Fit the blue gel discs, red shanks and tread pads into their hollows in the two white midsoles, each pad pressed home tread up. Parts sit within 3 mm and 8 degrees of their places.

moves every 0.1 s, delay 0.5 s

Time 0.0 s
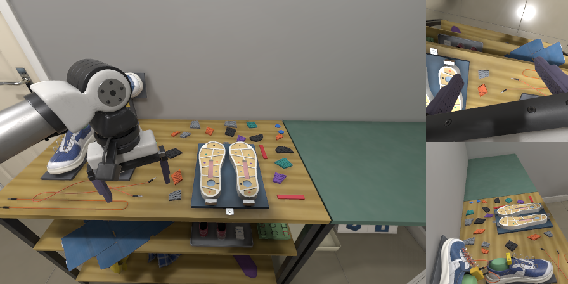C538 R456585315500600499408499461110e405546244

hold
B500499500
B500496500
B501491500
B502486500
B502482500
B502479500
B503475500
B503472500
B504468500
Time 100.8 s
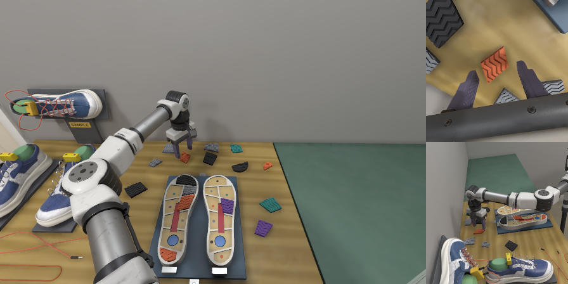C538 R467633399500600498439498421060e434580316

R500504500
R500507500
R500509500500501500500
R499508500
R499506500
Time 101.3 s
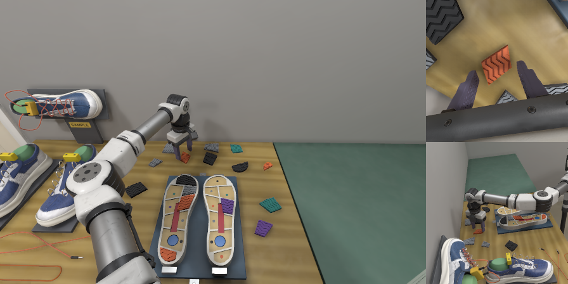C538 R467636400500600499440499420060e435581316

R500503500
hold
R500500500500500500476
hold
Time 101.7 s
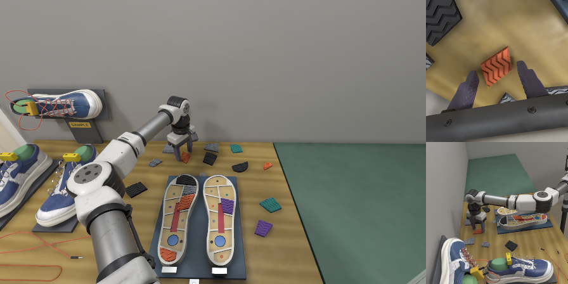C538 R467638400500600499440499420060e435583316

hold
hold
hold
hold
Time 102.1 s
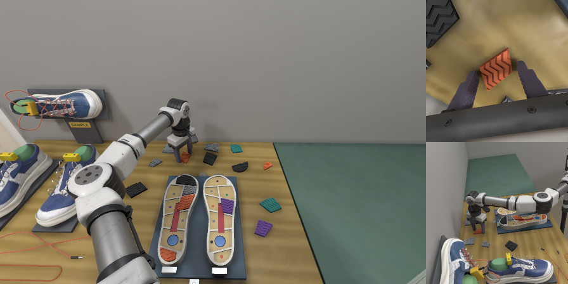C538 R467640400500600499439499420060e434583316

hold
hold
hold
hold
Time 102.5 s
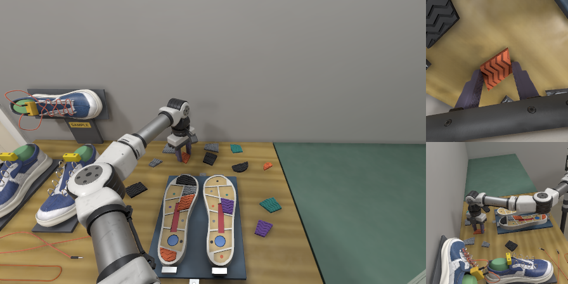C538 R467640400500600499439499420045e434583316

R500495499
R501488497500499500500
R505478491500498500500
R509471483500497500500
R514471472500495500500
R519477462499494500500
R522484455499493499500
R523490453499492499500e483501483
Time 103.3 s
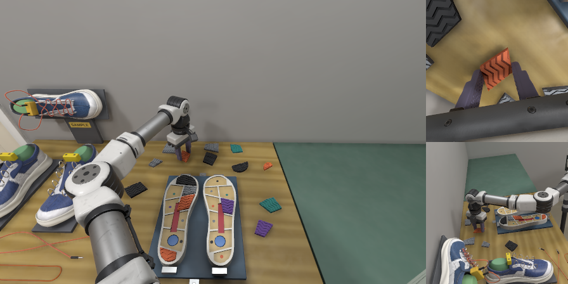C538 R467636399500600499440499420045e434582316

R524496452499492500500e484504483
R524499452499492500500
R524500452499491499500
R524502452499491499500
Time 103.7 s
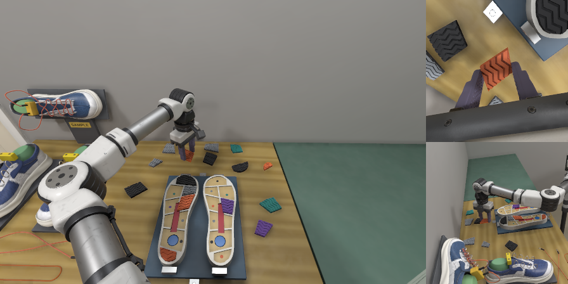C538 R474625385500600499446499416045e428577311

R523503453499492500500
R523505455499493500500
R520507462500494499500
R515508471500495499500e499508498
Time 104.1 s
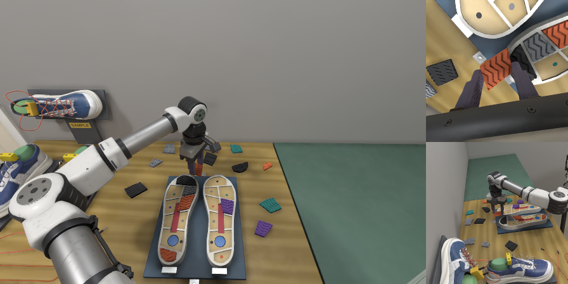C538 R484623364499600500457499410045e421577303

R509508481499496500500
R505508490
hold
hold
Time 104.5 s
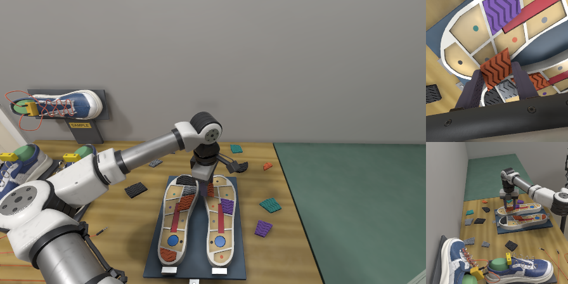C538 R493624345499600500468500405045e417578299

R500500500
hold
R500501500
R500503500
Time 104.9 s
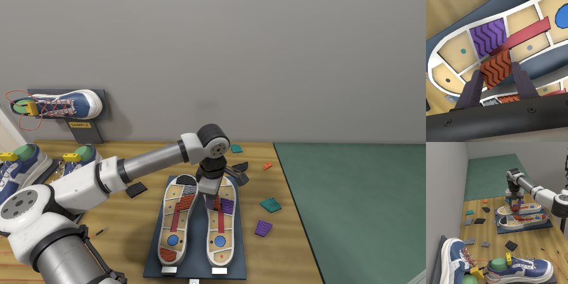C538 R497627337499600499473499404045e417580298

R500504500
R500504501
R500503501
R500503500
R500504500
R500505500
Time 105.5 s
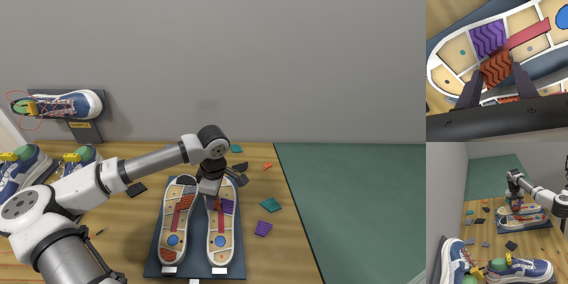C538 R497628337499600499472499404045e417580298

R500506500
R500509500
R500513500500501500500
R500516500
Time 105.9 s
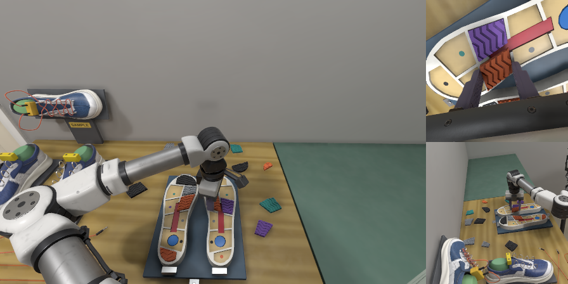C538 R497630338499600499472499404046e417581298

R499518500
R499518500499500500500
hold
hold
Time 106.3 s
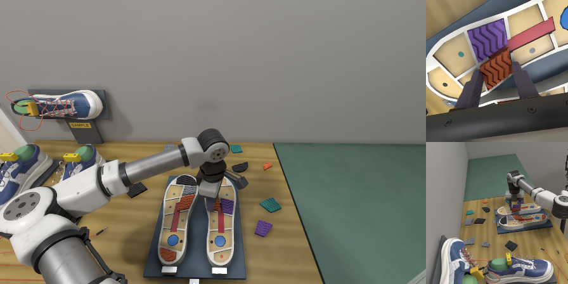C538 R497630338500600500472500404046e417582298

R500510500
R500503500499500500510
R500501500500500500506
R500500500
hold
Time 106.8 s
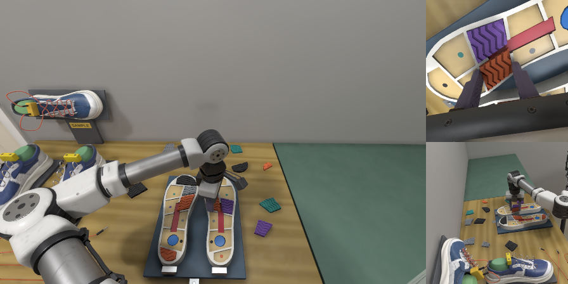C538 R497631338500600501472501404046e416582298

hold
hold
hold
hold
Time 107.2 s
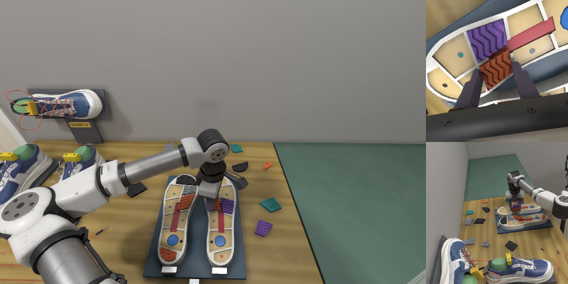C538 R497630338500600500472500404054e416581298

R500495501
R501490504500502500500
R506489516500507500500
R511490530500512501509
R514493541500517501500
R516496547500520501500
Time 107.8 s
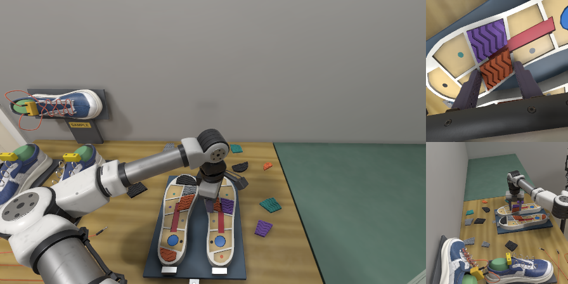C538 R497630338500600500472500404052e416581298

R517498549501520501500
R517498549501520501500
R516499549501521501500
R517500550501521500500
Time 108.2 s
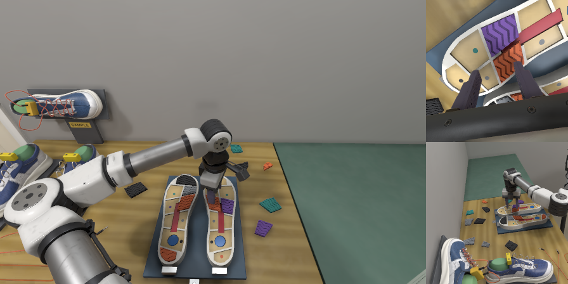C538 R499626345499600500463500407052e420578303

R517502550502521500500
R517502550502521501500
R517503550502521501500
R517505549502521500500
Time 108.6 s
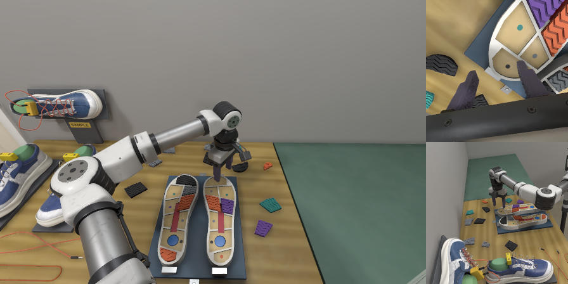C538 R507625365498600500437499423061e433576315

R515509548502520500500
R514513545502518501500
R512517536502515501500
R508519525502511500500
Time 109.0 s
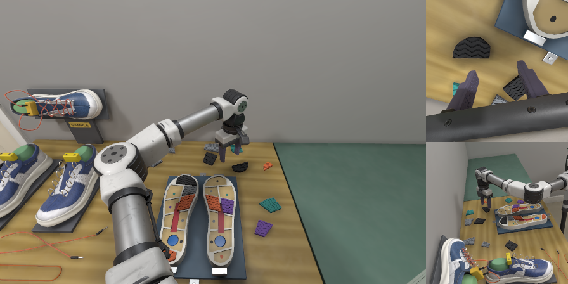C538 R514625386498600501416499446061e449575325

R503516514501506500500
R501512506
R501506502
hold
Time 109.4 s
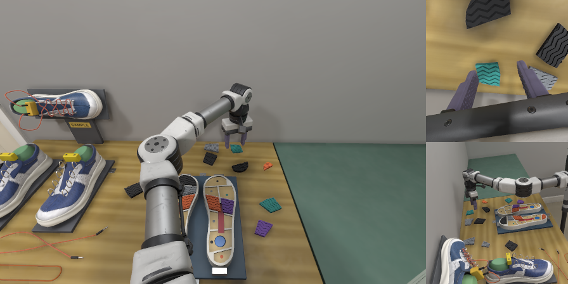C538 R521629407499600502404499473061e470576332

hold
R500504500
R500507500501500500500
R500509501
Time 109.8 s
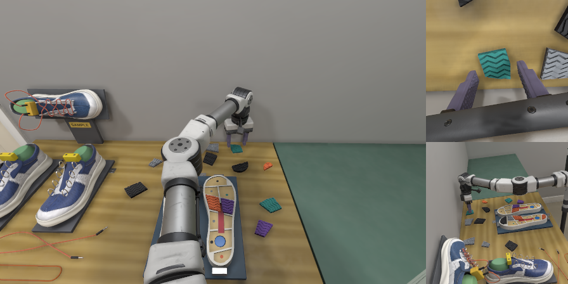C538 R524636414499600503401499484061e479579334

R500508501
R500506500
R500503500
hold
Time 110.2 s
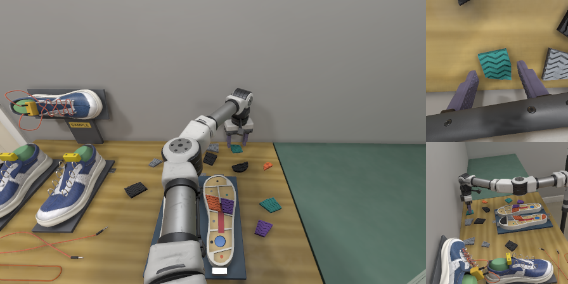C538 R524637414499600503401499484061e479579334

R500500500500500500476
hold
hold
hold
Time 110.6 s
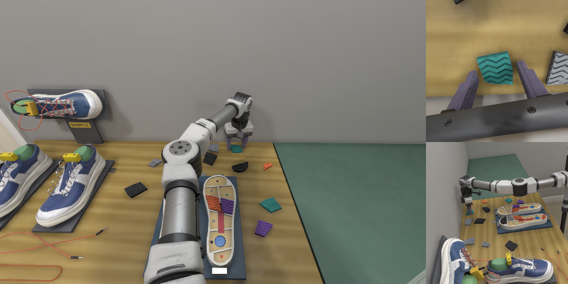C538 R524640414499600504401500484061e478581334

hold
hold
hold
hold
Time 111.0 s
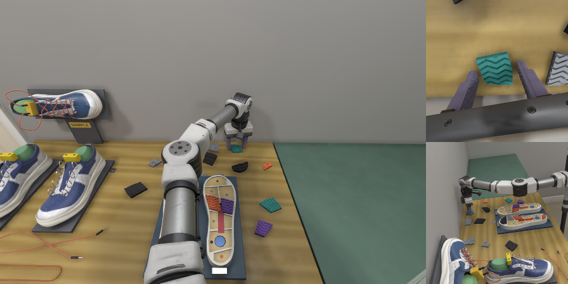C538 R524640414499600504401500484060e478581334

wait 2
R500494499500499500500
R500487497500497500500
R498479492500489500500
R497474485500480500500
R495475479500472500500
R495481475499467500500e477494494
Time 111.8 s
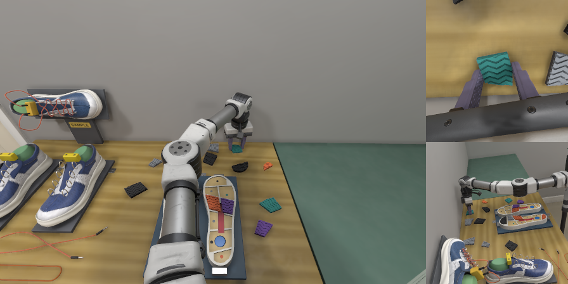C538 R524640414499600504401500484045e478581334

R494487473499465499500e477498495
R494491473499465500500
R494493473500465500500
R495496473500465500500
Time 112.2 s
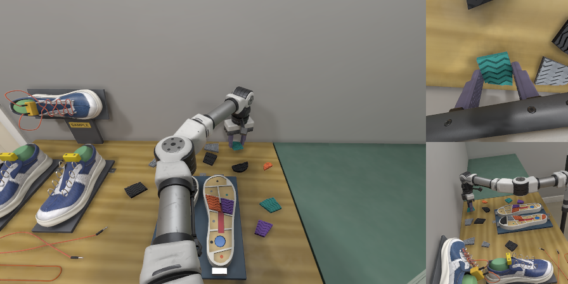C538 R523632410498600504405499468045e474577333

R494497474499464500500
R494498474499464500500
R494498473500464499500
R494499473500465499500e481505492
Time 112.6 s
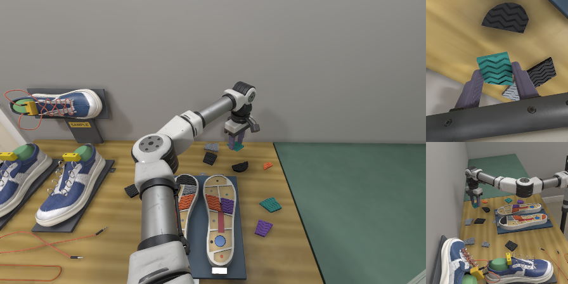C538 R520625399496600503433499425045e463574331

R494500474499465500500
R495501474499464500500
R494501474500464500500e482489489
R494500473500465500500e482484488
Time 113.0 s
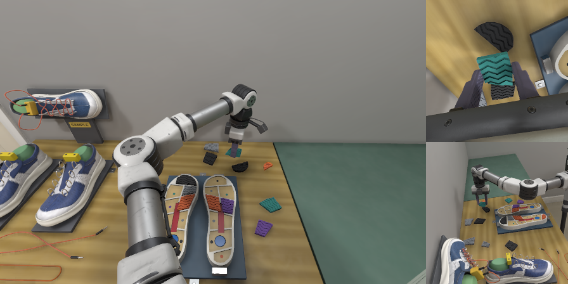C538 R518623388494600500481499402045e455574328

R494500473500465500500
R494501474500464500500
R494502474499464500500
R494502474499465500500
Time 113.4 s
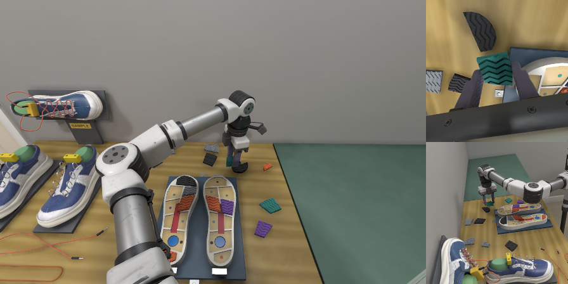C538 R515624376495600498534500406045e446576324

R494503474500465500500
R495504475500466500500
R495505479500471500500
R496506483500477500500
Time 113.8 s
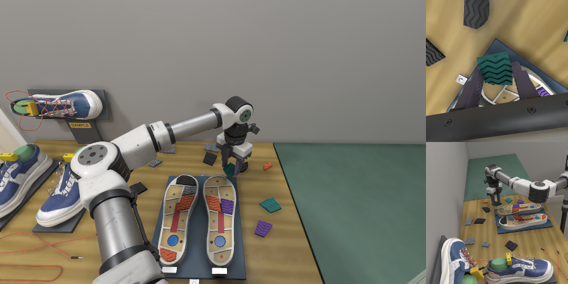C538 R512624365496600496577501436045e439571319

R497507489500485500500
R499506494500491500500
R499504497
hold
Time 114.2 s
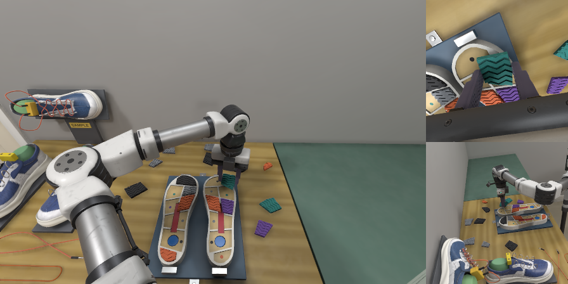C538 R510625353498600495599501483045e432570313

R500500500
hold
hold
R500502500
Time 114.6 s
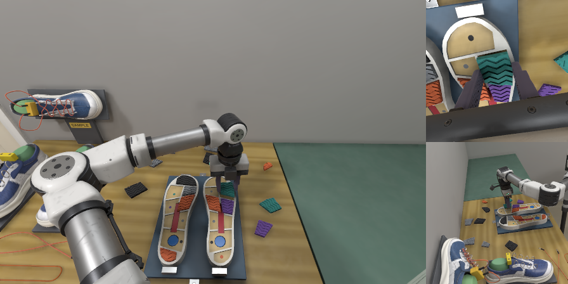C538 R508628348499600495600501509045e428570310

R500504500500500499500
R500504500
R500503500
R500503500
R500504500
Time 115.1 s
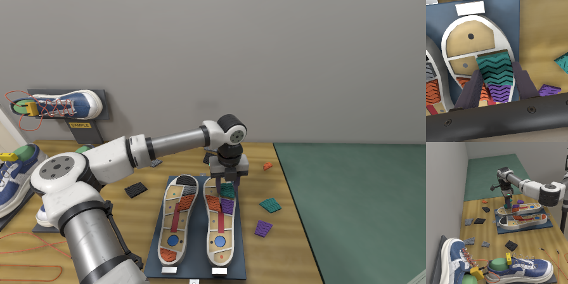C538 R508628348499600495600501509046e428571310

R500505500
R500506500
R500509500
R500513500
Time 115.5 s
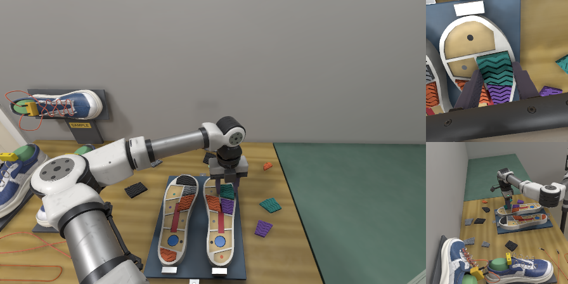C538 R508630348500600495600500509046e428572310

R500516500
R500519500499500500500
hold
hold
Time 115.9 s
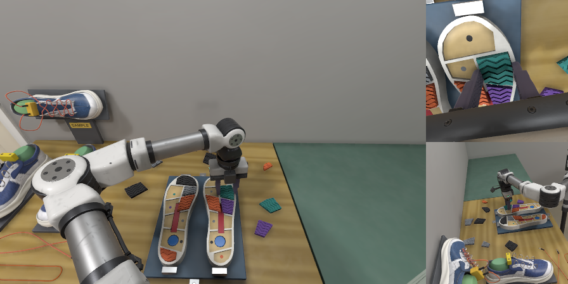C538 R508631348500600495600500509046e428572310

R500511500
R500504500499500500510
R500502500500500500506
R500501500500500500500
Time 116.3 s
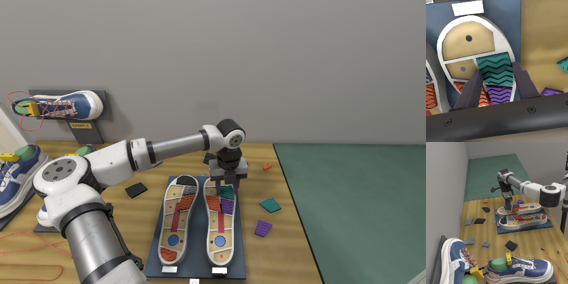C538 R508631348500600495600500509046e428573311

hold
hold
R500500500
hold
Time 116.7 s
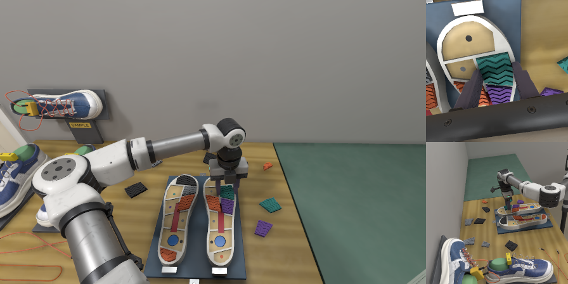C538 R508631348500600495600501509047e428572310

hold
R500495501
R501490503
R505489512500502500500e508498507
R510490524501505500528e516500514
R515493536502507500500
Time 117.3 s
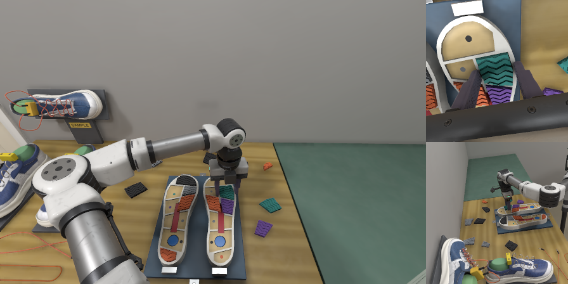C538 R508631348500600494600501509052e428572310

R518496543502508500500
R519500544502508500500
R519503544502508500500
R518508543502508500500
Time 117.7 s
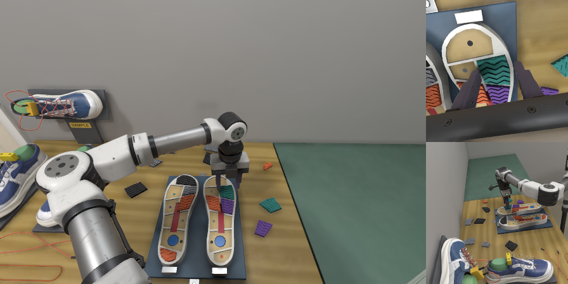C538 R510627351500600495600501507052e429571312

R517512539502507500500
R512517529502505500500
R507520519502503500500
R503517510
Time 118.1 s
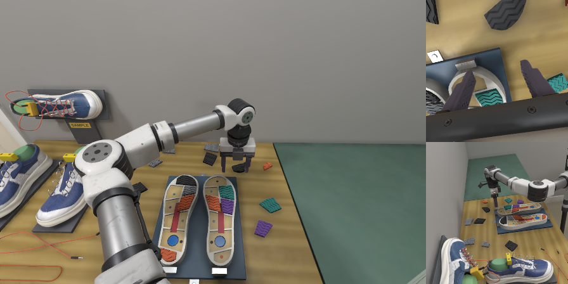C538 R518626369499600497600500495078e441571320

R501512504501501500500
R501506500
hold
R500500500
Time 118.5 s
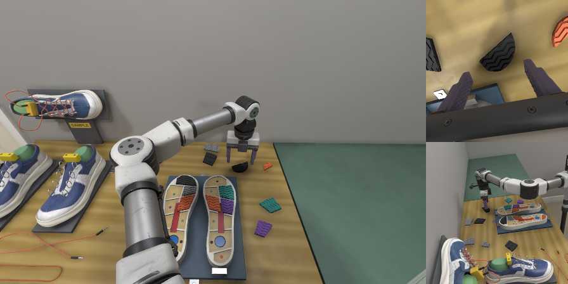C538 R524632384499600498599501486080e454573327

hold
hold
hold
R500503500
